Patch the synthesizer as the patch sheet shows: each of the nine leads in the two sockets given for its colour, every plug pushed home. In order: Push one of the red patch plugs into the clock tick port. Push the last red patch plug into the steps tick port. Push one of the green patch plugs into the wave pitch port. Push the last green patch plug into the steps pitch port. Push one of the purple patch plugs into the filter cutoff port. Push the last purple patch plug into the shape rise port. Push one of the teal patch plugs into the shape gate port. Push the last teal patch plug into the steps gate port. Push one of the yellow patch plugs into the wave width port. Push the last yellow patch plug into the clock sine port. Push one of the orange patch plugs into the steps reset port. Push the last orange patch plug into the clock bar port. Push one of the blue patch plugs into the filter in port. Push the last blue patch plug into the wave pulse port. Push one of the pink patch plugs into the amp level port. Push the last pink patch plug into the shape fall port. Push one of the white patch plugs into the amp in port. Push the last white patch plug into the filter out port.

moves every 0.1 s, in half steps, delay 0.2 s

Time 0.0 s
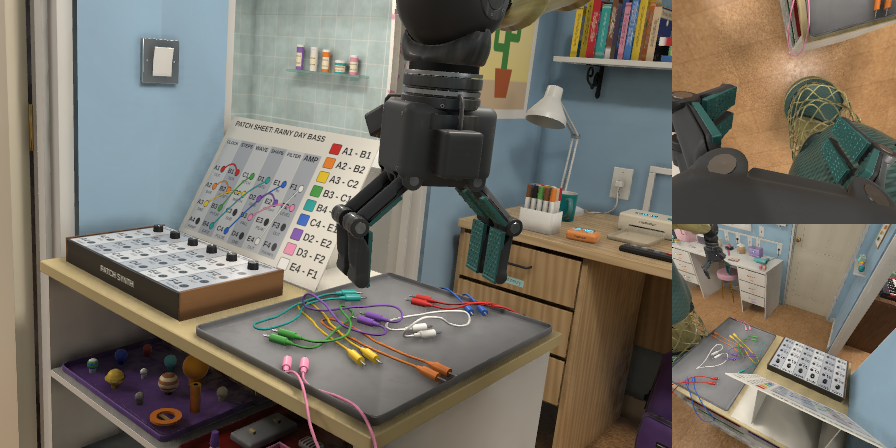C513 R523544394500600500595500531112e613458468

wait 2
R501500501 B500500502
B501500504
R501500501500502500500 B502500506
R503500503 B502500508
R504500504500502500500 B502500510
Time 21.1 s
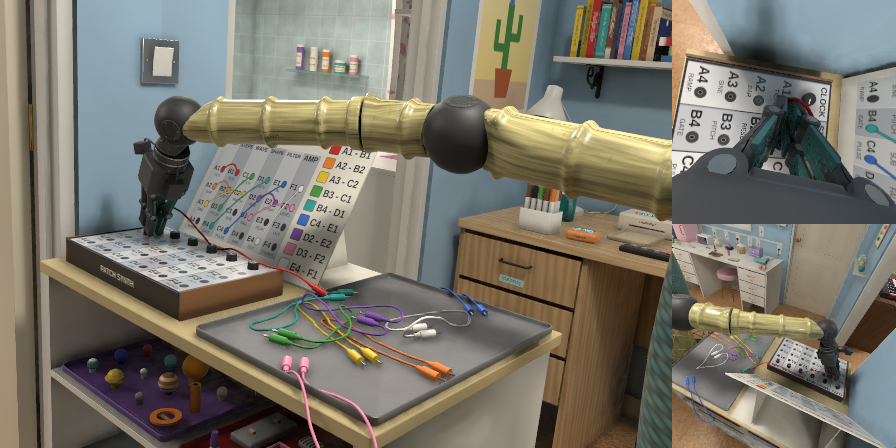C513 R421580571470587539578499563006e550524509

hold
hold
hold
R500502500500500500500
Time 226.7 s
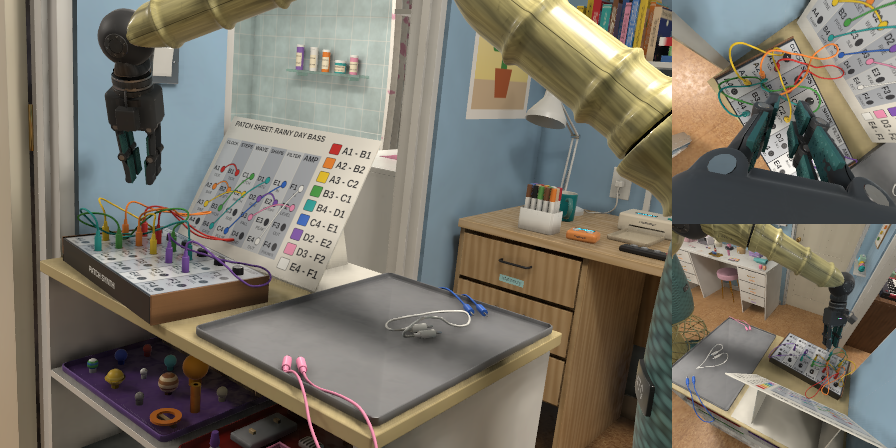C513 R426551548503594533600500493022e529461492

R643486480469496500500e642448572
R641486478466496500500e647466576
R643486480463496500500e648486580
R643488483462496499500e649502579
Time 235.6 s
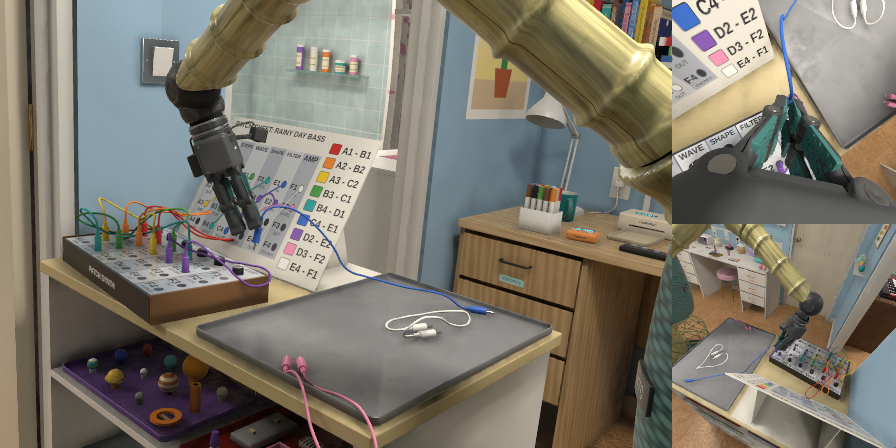C513 R467567529542591497494500400006e513460444

R429534504497514492500
R460534500
R484524502
R497510503499500501500
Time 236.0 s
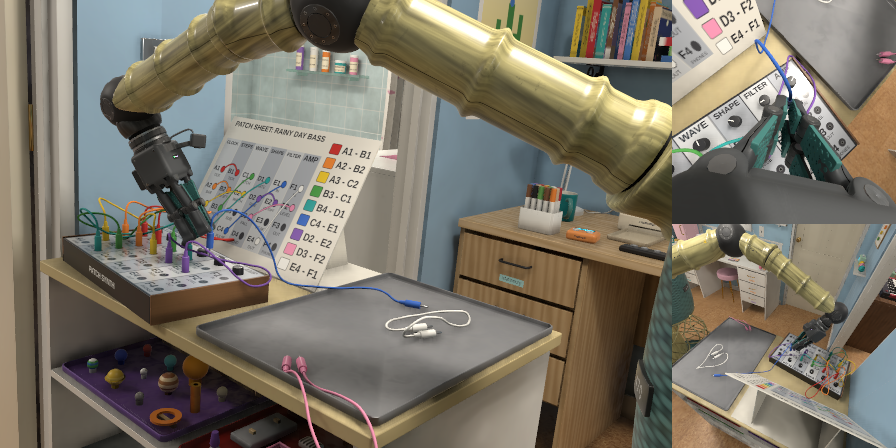C513 R449572530553584489479500402006e502483457

R501502501
hold
hold
hold
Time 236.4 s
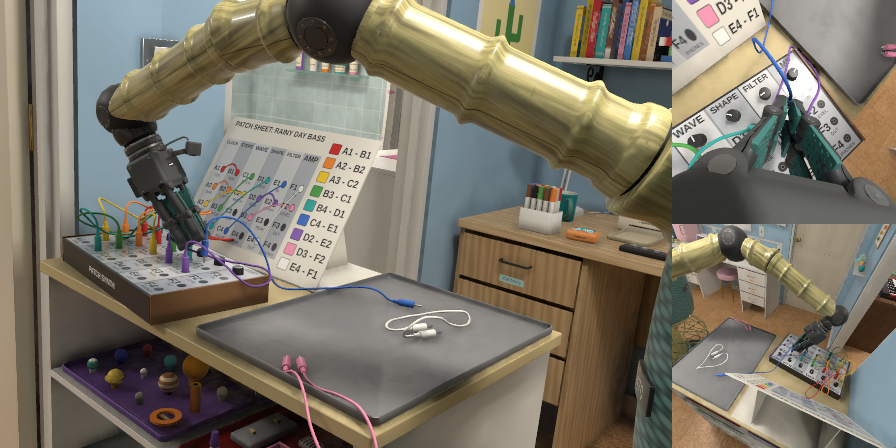C513 R448575530552585488479500402005e501487459

hold
R501500501
hold
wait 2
R500500500
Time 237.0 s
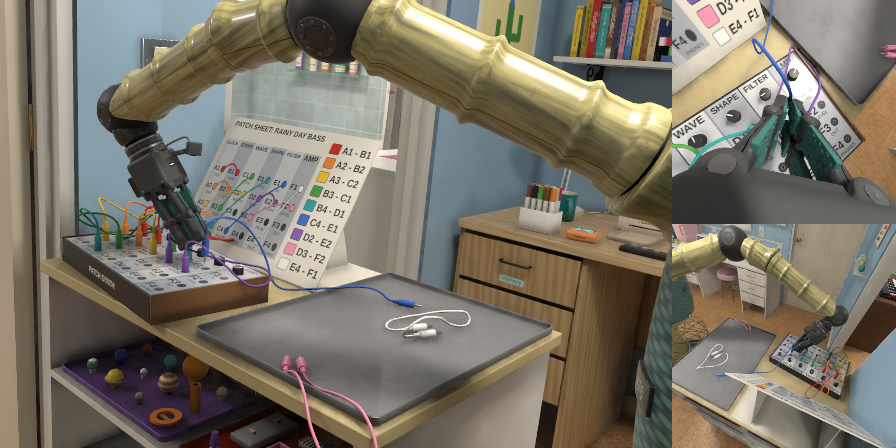C513 R448575531552585488479500402005e501487459

R501504501501500499500
R503510500503500497500
R501512499504500499500
R501510499
R501508499
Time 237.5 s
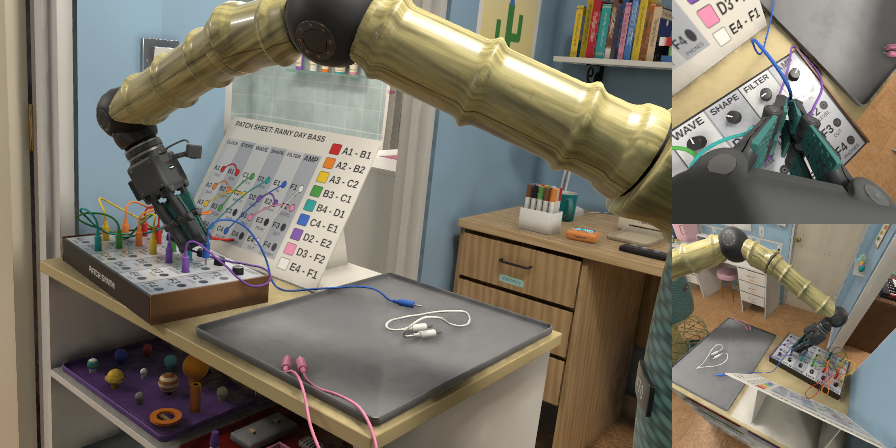C513 R448576531553584489479501402005e501488459

R500510500
R499512499
R500514500
R500516500
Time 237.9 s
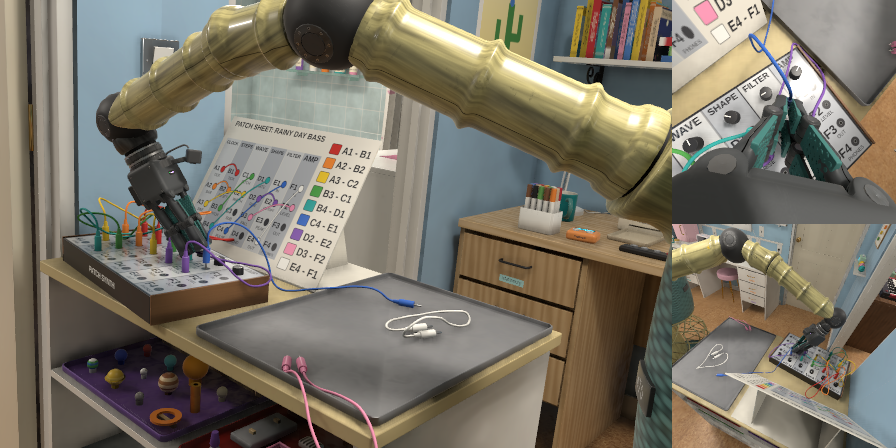C513 R449578531553584490479502402005e500488458

R500516500
R500518500
R500522500
R500524500
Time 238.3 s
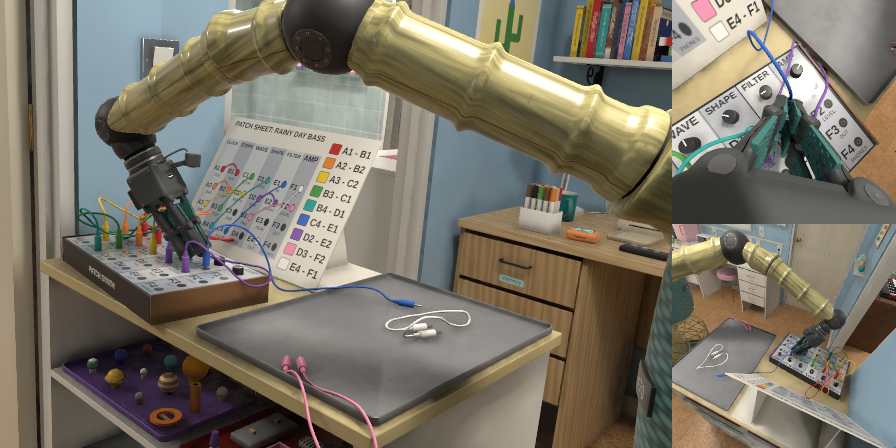C513 R448580531554584490479502402005e500490459

R500522500
R500526500
R500532500
R497504503500500500500
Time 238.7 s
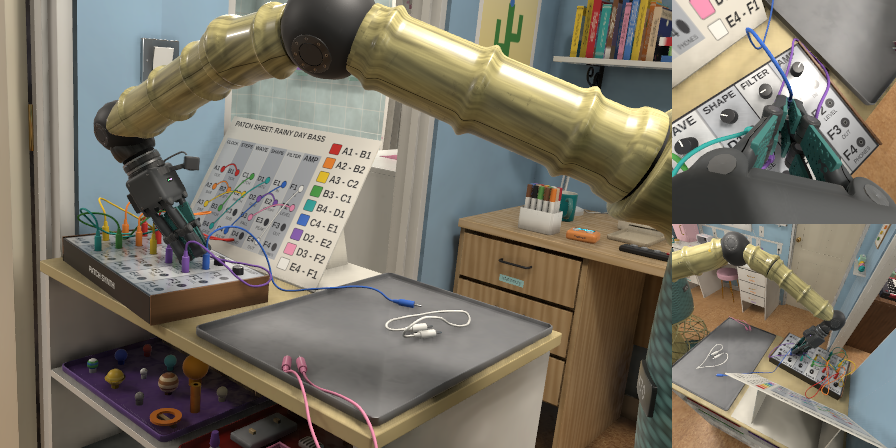C513 R448581531554583490479502402005e499491459

R499504501500500503500
hold
R501504499
hold
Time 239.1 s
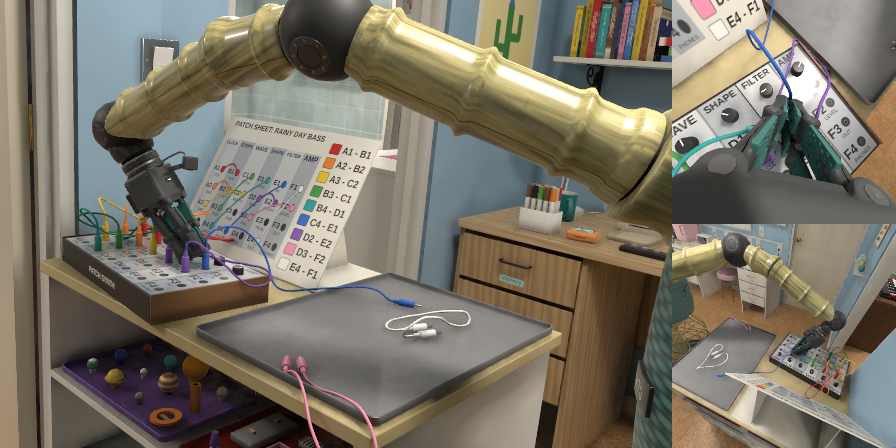C513 R448581531555583490479502402005e499492459

hold
R500500500500500500500
hold
hold
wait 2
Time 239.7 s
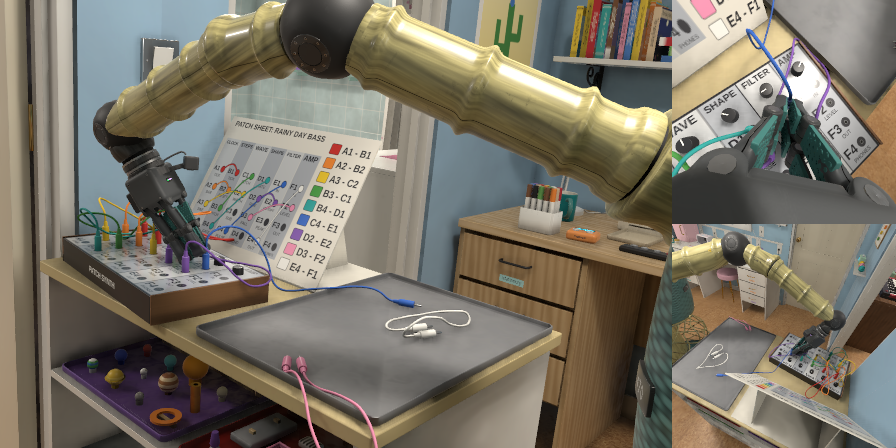C513 R448581531554583490479503402005e499491459

R500500500500500500510
R500500500500500500506
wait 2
R494488500500500503500
R479466502
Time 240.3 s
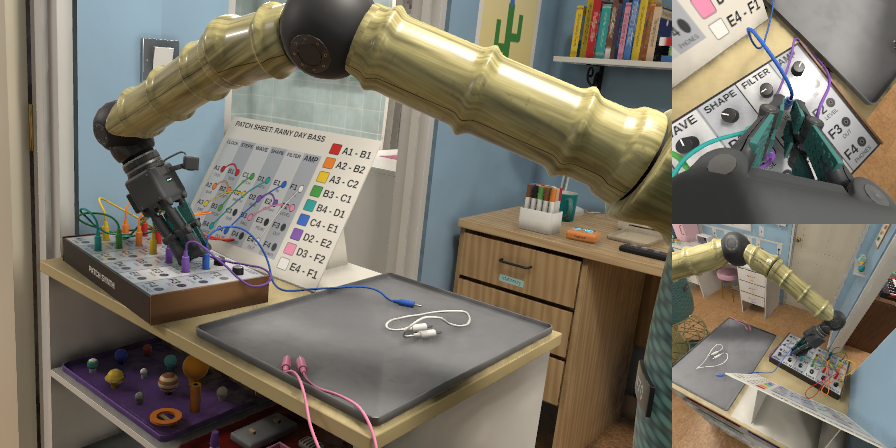C513 R448581531554583490479503402012e499491459

R465440505
R456424508
R463418506
R484422499
